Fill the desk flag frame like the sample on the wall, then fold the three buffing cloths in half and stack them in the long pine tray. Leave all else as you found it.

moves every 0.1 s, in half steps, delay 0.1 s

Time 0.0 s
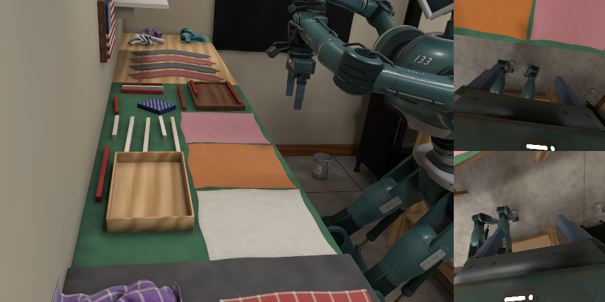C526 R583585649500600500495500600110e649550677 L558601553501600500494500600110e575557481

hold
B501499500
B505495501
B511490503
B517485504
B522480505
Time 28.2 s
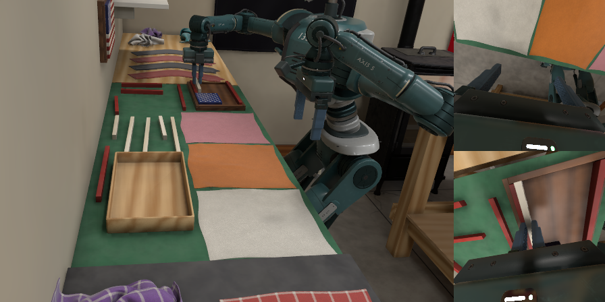C526 R483625657500600500598500519011e527574717 L554593485500600500484500599110e619572468

R500508500
R500508500
R498506499
R498504499
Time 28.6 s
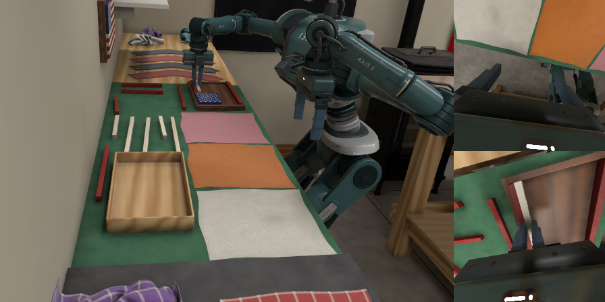C526 R483627657500600500598500519011e527574717 L554593485500600500484500599110e619572468

hold
R497502501
hold
R500500500
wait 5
R500500500500500500510
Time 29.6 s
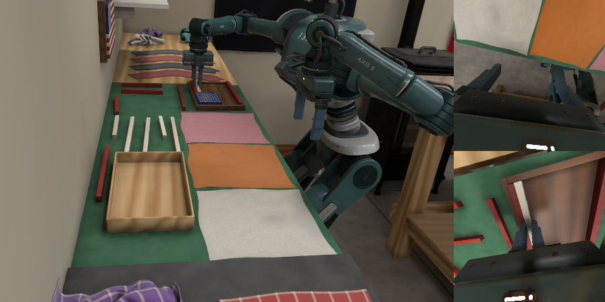C526 R483627657500600500598500519011e527574717 L554593485500600500484500599110e619572468

hold
hold
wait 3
R500490500
R500480500
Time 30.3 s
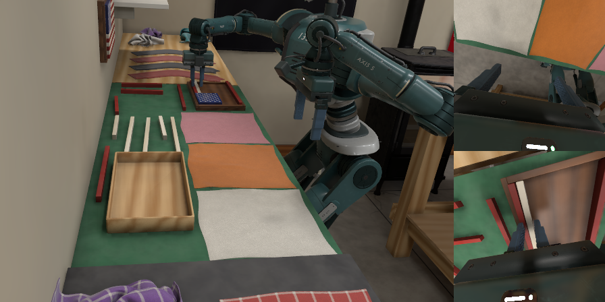C526 R483627657500600500598500519021e527574717 L554593485500600500484500599110e619572468

R498466499500498500500
R495458497500494500500
R481466494500484500500
R470482492500472500503
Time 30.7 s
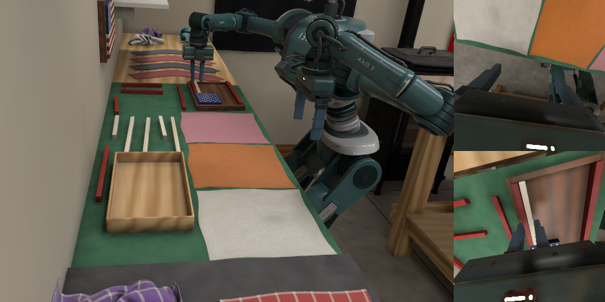C526 R482621656500600500598500521021e526573717 L554593485500600500484500599110e619572468

R462494490500466500500
R459498491500466500500
R460500489500466500500
R460502489500466500500
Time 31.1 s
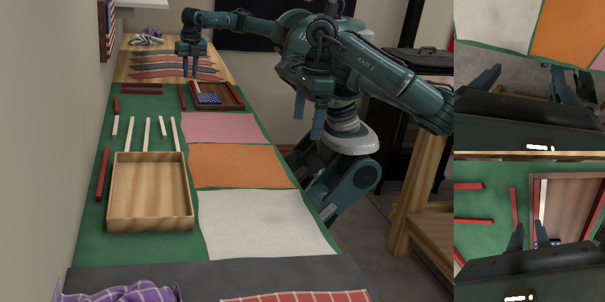C526 R475618655500600500591500542024e521573713 L554593485500600500484500599110e619572468

R460502489500466500500
R459500491500466500503
R460500489499466502500
R460500489499466502500
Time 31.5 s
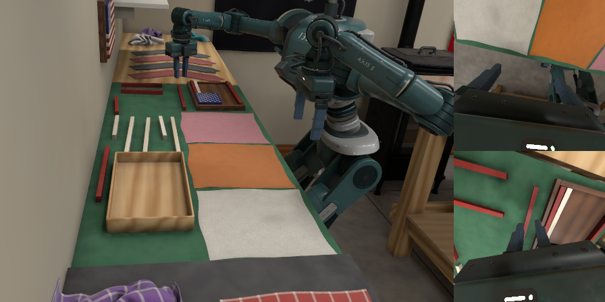C526 R466619652500600500577499563024e515573708 L554593485500600500484500599110e619572468

R460500489500466500500
R460500489500466500500
R460502489500466500500
R460502489500464500500
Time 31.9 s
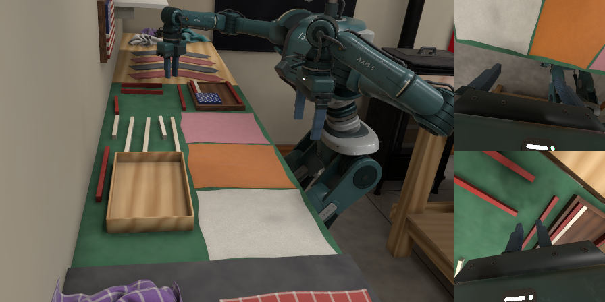C526 R458619650500600500559500581027e510573703 L554593485500600500484500599110e619572468

R460500489500464500503
R460500489499466502500
R460500489499466502500
R460500489499466502500
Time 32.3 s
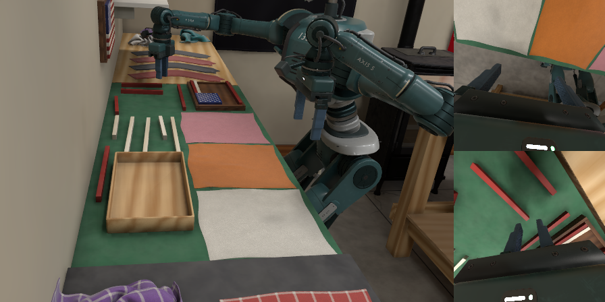C526 R449619648500600500536500593030e505573696 L554593485500600500484500599110e619572468

R460500489500466500500
R459500491500466500500
R460500489500466500500
R462504490499466502503
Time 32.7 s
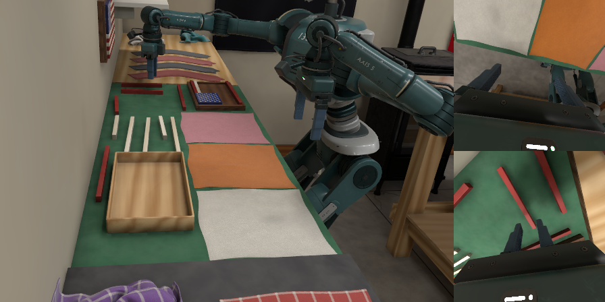C526 R440619646500600500512500599030e501573689 L554593485500600500484500599110e619572468

R466514490499470502500
R472528493499476502500
R484546496500486500500
R494556499
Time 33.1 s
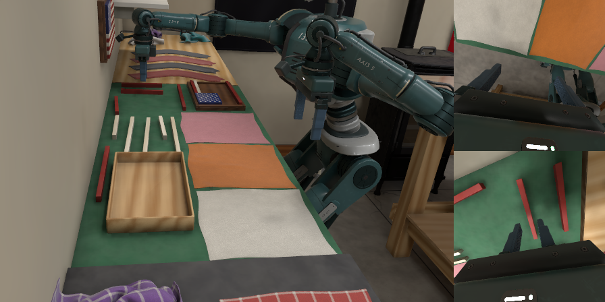C526 R433622644500600500490500599033e497573682 L554593485500600500484500599110e619572468

R497546501
R500528500
R500512500
hold
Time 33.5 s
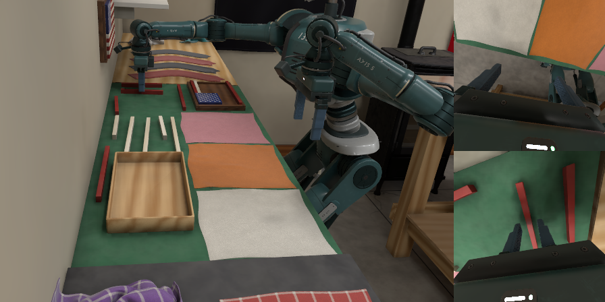C526 R432631644500600500487500599033e497577681 L554593485500600500484500599110e619572468

hold
hold
R500500500500500500496
R500502500
R500502500500500500496
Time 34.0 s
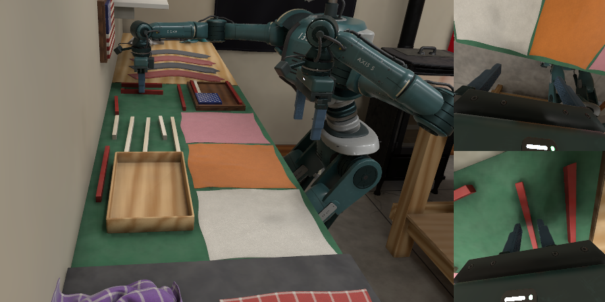C526 R432631644500600500488500599029e497577681 L554593485500600500484500599110e619572468

hold
R500500500500500500496
hold
R500500500500500500496
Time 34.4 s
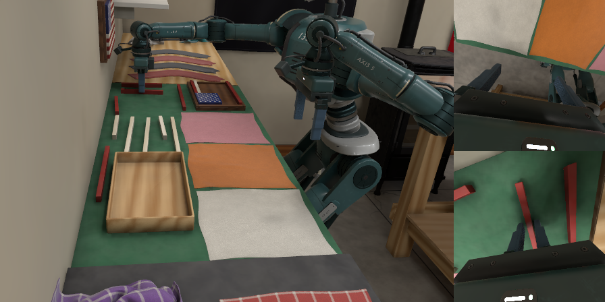C526 R432632644500600500488500599021e497577681 L554593485500600500484500599110e619572468

hold
R500500500500500500496
hold
R500500500500500500497
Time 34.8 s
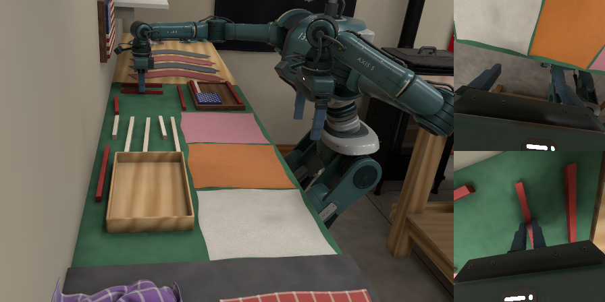C526 R432632644500600500488500599013e497577681 L554593485500600500484500599110e619572468

hold
R500500500500500500497
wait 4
R502492501
R502482501
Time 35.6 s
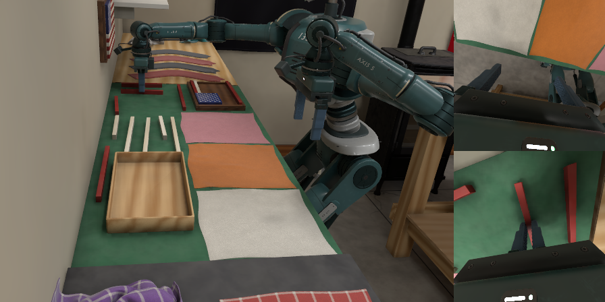C526 R432632644500600500488500599011e497577681 L554593485500600500484500599110e619572468

R500466500
R500456500500502500500
R508454502500508500500
R519464504500514500500
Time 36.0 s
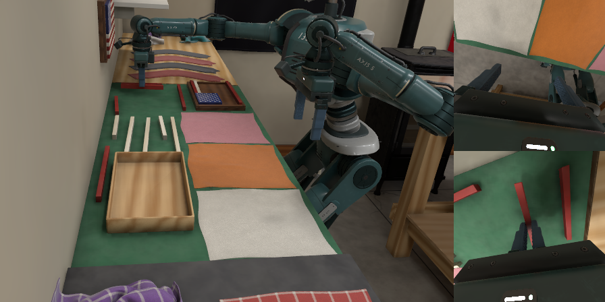C526 R432625644500600500488500599011e497575682 L554593485500600500484500599110e619572468

R528478507500522500500
R535492511500528500500
R540498511501530498500
R540500511501532498500
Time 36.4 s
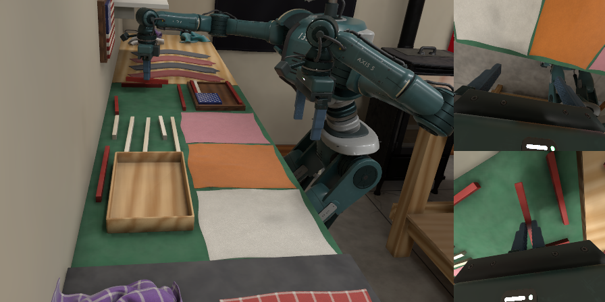C526 R438620645499600500503500600011e500573687 L554593485500600500484500599110e619572468

R538500510500532500500e518494533
R538500510500532500500e523496536
R538498510500530500500
R540500511501530498500
